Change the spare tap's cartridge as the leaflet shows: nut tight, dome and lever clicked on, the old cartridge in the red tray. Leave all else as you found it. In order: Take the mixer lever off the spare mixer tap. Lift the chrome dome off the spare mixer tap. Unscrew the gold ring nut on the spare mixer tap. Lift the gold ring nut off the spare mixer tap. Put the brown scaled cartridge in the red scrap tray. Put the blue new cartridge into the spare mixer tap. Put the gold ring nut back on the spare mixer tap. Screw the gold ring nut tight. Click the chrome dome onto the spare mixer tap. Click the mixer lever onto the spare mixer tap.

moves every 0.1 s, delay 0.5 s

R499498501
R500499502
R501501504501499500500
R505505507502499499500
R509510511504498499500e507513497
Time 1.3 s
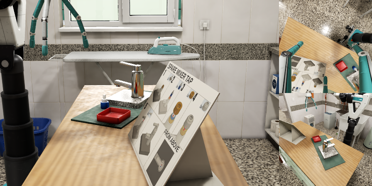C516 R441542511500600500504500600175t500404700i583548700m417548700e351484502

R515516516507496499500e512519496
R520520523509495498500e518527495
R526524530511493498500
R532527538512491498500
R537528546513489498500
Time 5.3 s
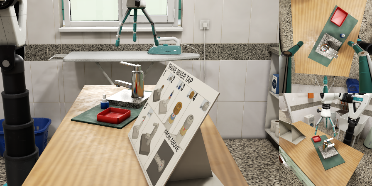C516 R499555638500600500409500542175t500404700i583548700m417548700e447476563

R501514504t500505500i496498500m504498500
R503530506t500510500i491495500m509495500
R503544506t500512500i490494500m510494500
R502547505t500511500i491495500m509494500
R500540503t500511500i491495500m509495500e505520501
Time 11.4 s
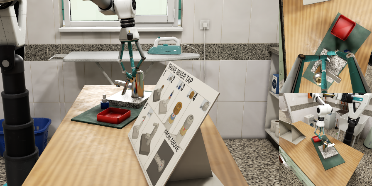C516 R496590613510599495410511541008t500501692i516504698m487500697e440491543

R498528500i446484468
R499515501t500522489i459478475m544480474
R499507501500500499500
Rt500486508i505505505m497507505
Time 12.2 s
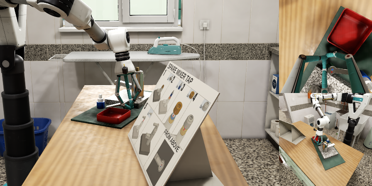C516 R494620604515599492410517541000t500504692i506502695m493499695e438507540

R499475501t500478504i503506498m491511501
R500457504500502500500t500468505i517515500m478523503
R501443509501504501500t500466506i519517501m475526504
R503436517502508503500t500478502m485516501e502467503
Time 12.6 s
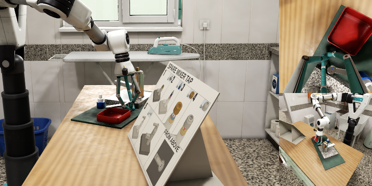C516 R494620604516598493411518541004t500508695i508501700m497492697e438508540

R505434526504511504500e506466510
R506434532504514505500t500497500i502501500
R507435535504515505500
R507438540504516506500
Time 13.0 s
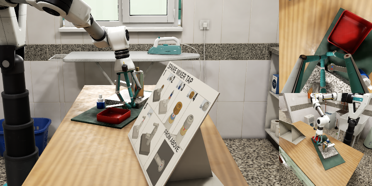C516 R494615604516598493411518541011t500490698i513505699m488499698e438505539

R508444545504517506500
R510456552504517506500e520482539
R511469557504516506500e522487545
R510485555503514505500
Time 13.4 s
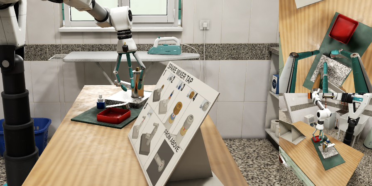C516 R495596610513599495415514551050t500468700i527515700m473515699e439495541

R508498547502511504500
R505507533501508503500
R502512518
R500511508
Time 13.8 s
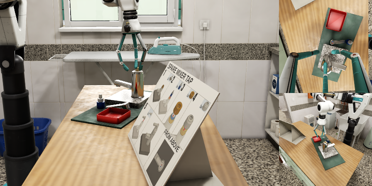C516 R498578623506600497425506566050t500469700i527516700m473515699e444487550

hold
hold
R499500501
hold
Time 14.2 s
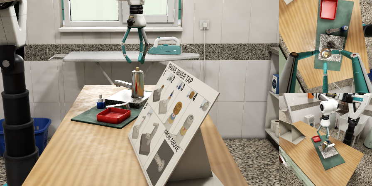C516 R500576638500600499434501575050t500469700i527516700m473515699e450486564

hold
hold
hold
hold
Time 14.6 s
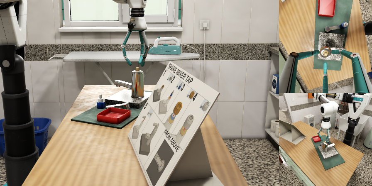C516 R501578640500600500435500576050t500469700i527516700m473515699e451488565

R499500501
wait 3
R499501502
R498510502t500494500i505503500m495504500
R498521502t500491500i508505500m492505500
R498529501i507504500e502515501
R499531501e502517501
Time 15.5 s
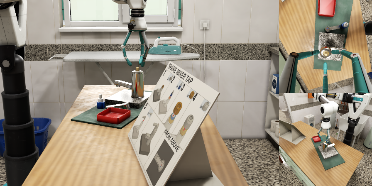C516 R501579640500600500435500576050t500469700i527516700m473515699e451488565

R499526501e502513502
R499520501
R499512501
hold
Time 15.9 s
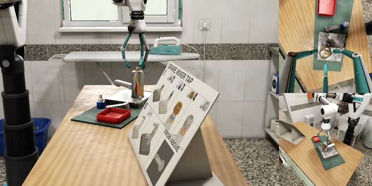C516 R500583640500600500435500576064t500461700i533519700m467519699e451490565

hold
hold
hold
Rt500505500i496497500m504498500
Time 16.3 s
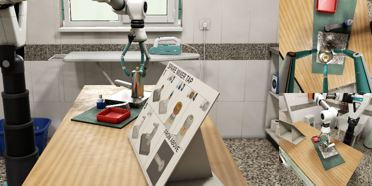C516 R501591640500600500435500576068t500460700i535520699m465520699e452494566

hold
Rt500505500i496498500m504498500
Rt500505500i495498500m504498500
Rt500505500i495498500m504497500
Rt500505500i496497500m504497500
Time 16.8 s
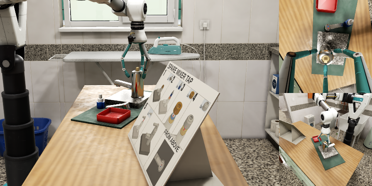C516 R501592640500600500435500576068t500460700i535520699m465520699e452495566

Rt500501500i499499500m501499500
Rt500517496i479488494m520489495
Rt500532489i460477484m539478485
Rt500544482i448469473m552470474
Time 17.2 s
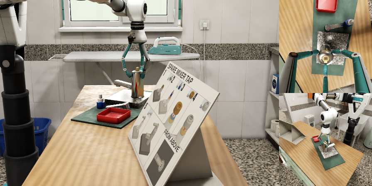C516 R501592640500600500435500576055t500467700i529517700m471517699e452495566

R499492502t500542483
R498479502
R498465503t500540485
R498456502m551469474
R498455507500507500500e497476501
R498458514500521500500e499475508
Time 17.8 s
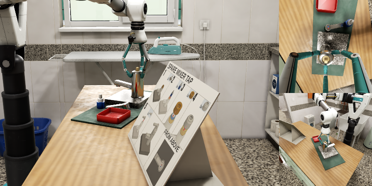C516 R501592640500600500435500576049t500471698i527517699m473516699e452495566

R497468524500537500500
R497481533500551500500
R496494537499559501500e507493530
R496502539499563500500e508497533
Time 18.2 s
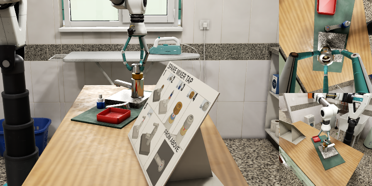C516 R500582640500600500435500576049t500472698i527517699m473517699e451491565

R496508537500564500500e507497532
R496512536500565500500e506500530
R496517533500566500500e505501529
R496521531500566500500
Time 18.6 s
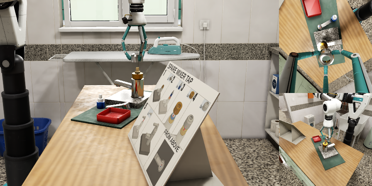C516 R500573647500600500469500595049t500472698i527517699m473517699e451484569

R496525529500566500500
R496527528500565499500
R497529528500565499500t500538486i448468473m552469473e504510529
R497530527500565499500e503509529
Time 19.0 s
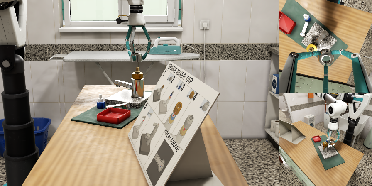C516 R499576658500600500536500593049t500472698i527517699m473517699e453483580

R497530527500566499500e503511531
R496530527500566500500e502513530
R496530527500566500500e501515530
R497530527501565499500e501515531
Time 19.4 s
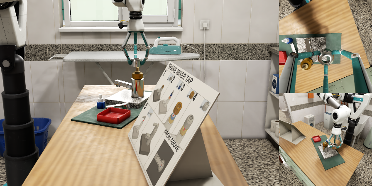C516 R498584667499600500588501548049t500472698i527517699m473517699e455485589

R497534526500565499500e499517530
R497539526500563499500e499522534
R497543522500554499500
R497546517500538499500
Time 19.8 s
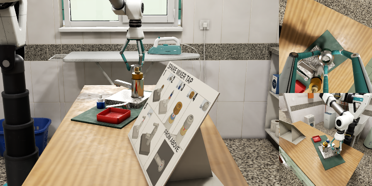C516 R497594675499600500598501480049t500471698i527517699m473517699e456488599

R498541510500522499500
R498533504
R499521502
hold
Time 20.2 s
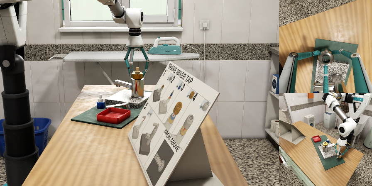C516 R497605683499600500563500422049t500471698i527517699m473517699e456493608

hold
hold
hold
R499499500500501500500t500529491i459475482m541476482
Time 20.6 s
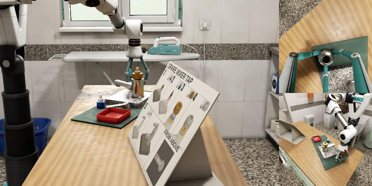C516 R496617686500600500540500409049t500471698i527517699m473517699e455502615

Rt500510498i485491496m515492496
Rt500499500i501500500m499500500
R499499501500500500500t500499500i501501500m499500500
Rt500499500i501501500m499501500
Rt500499500i501501500m499501500
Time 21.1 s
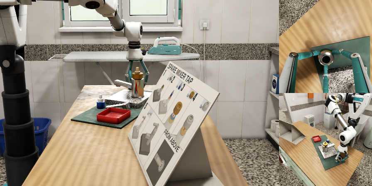C516 R496619686500600500540500408049t500471698i527517699m473517699e455504615

Rt500494500i504502500m495502500
Rt500491501i506502500m494502500
Rt500493501
Ri502500500
R498497500
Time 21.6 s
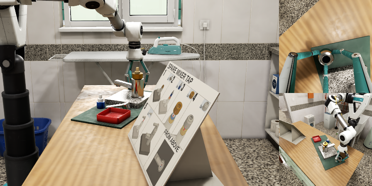C516 R496619686500600500539500408054t500469698i529519700m471518700e455504615

R498483500
R499467498
R500450491500503500500e501464484
R501440482500506500500e501457476
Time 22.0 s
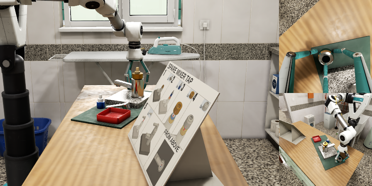C516 R496619686500600500540500408068t500460699i535521699m465521700e455504615

R502436470500509500500e499451466
R502438460500512500500
R502440453500514500500
R503442450500515501500
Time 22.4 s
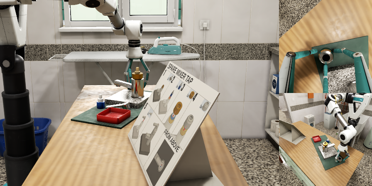C516 R496616686500600500540500408068t500460699i535520699m465521700e455501614

R503446446500515501500e490463453
R503452443499515501500
R504463440499515501500
R504475438499514501500
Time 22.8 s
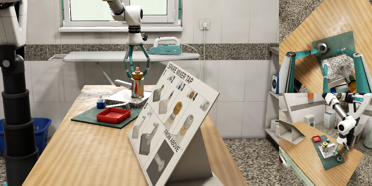C516 R497597678501600500532500405068t500460699i535520699m465521700e455487605

R503490444499512501500
R502502455500510500500e491496468
R501510472e496502481
R500512487
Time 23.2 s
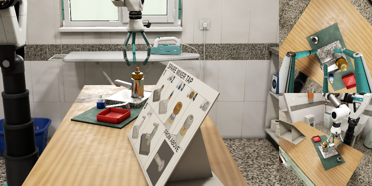C516 R499581662501600501517501401068t500460699i535520699m465521700e452474589

R500509496
R499506500
R499502501
hold
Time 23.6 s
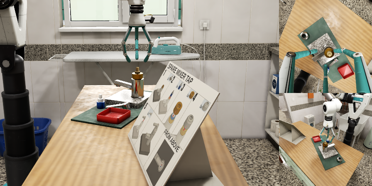C516 R500575644500600500503500400068t500460699i535520699m465521700e449470575

hold
R499510501t500502500i498498500m502498500
R499522502t500505500i496497500m504497500
R499531501i496498500m504497500
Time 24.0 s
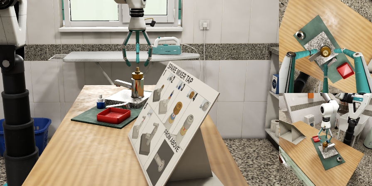C516 R501579640500600501500501400068t500460699i535520699m465521700e448470572

R499532501t500505500i493497499m506496499
R499527501t500515497i481489495m519489495
R498520501t500500501i501500500m500501500
R499512502t500495501
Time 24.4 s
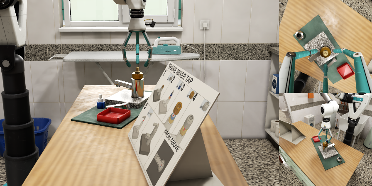C516 R501580640500600501500501400066t500461699i534519700m466520700e449471572

Rt500493501i507504502m495504502
Rt500498500i502502501
R498499501
Ri499500500m500499500
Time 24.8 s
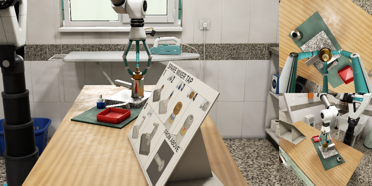C516 R501590640500600500500500400044t500471698i524514698m474514698e450476573

hold
Rt500503500i497498500m503498500
Rt500505500i495497500m505497500
Rt500505500m505497500
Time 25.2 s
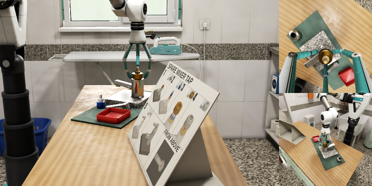C516 R501592640500600500500500400059t500465700i531518700m469518700e451478574

R498499501500496500500t500505500i495497500m505497500
R498499501500493500500t500505500i495497500m505497500
R498499501500489500500t500501500i498499499m502499499e501502501
R499499501499488500500t500511497i486491495m515492495
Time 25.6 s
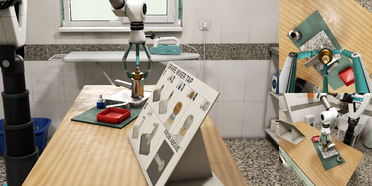C516 R500592640500600500500500400055t500467700i529517700m471517700e451478574

R499499501499487500500t500521493i473483490m528486490
R499499501500487500500t500529490i465478485m536481485
R499498501500487500500t500527491
R499498501500487500500i466477485
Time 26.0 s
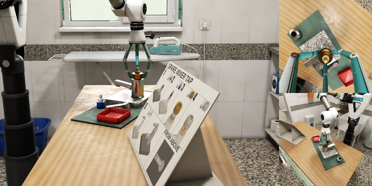C516 R500592640500600501504501400046t500471700i526515700m474514700e451478573

R499498501500487500500
R499498501500487500500m535482486
hold
hold
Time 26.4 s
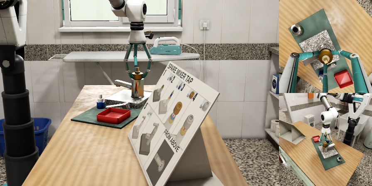C516 R500592640500600500518500402043t500474699i524515699m476513699e451479574

hold
hold
hold
hold
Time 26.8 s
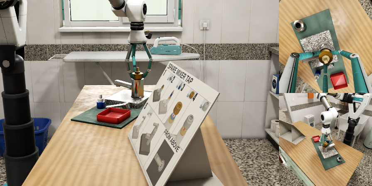C516 R500592640500600500531500405043t500473699i524515699m476513699e451480573

hold
hold
R499497500
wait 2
R499497501500477500500t500524493i470478488m533484488e500502498
R499497501500454500500t500522493i472479489m531486489
R499497501500434500500t500521494i473480490m529486490e501510495
R499498501500426500500t500518495i476483491m525488491
R499497501500424500500e500510494
